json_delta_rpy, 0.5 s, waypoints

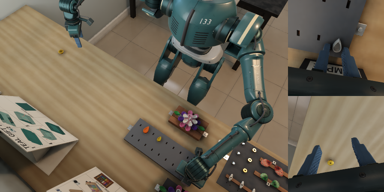R 361 -480 158, 1 0 -100, 77 64 1, 62. L 588 325 31, 0 0 -100, -1 100 0, 25. Base. Camera 806 255 962, -40 -29 -87, -59 81 1

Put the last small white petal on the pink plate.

{"right": {"position": {"x": -0.1, "y": 0.0, "z": 0.0}}, "left": {"position": {"x": 0.0, "y": 0.0, "z": -0.6}, "grip": 0.11}, "base": {"forward": 0.0, "left": -0.1, "turn_left": 0.0}}
